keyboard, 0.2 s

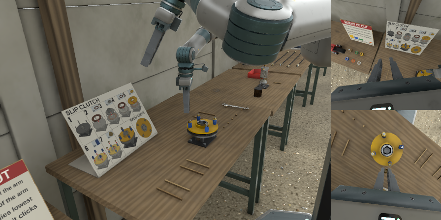R 77 464 1089, 0 100 0, -20 0 -98, 12. L -67 160 785, -47 88 8, 18 1 98, 28. Base. Camera 628, -2 39 92, 100 5 0

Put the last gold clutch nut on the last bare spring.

R> s1 x12 L> s1 B -9 51 -4.4
